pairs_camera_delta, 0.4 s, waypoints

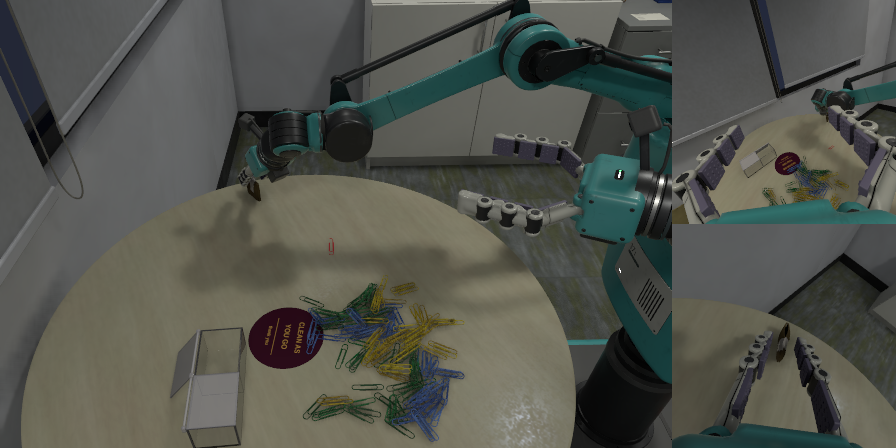R -179 -105 1114, -38 20 90, 82 -38 43, 35. L 157 -60 566, -87 -24 43, 49 -56 67, 116. Camera 703, -1 -76 -65

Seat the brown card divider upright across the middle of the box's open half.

R: position x=-7 y=+4 z=+19 rotation rx=-0.1 ry=-0.1 rz=+0.0 | L: position x=+0 y=+0 z=+0 rotation rx=+0.0 ry=-0.1 rz=+0.1
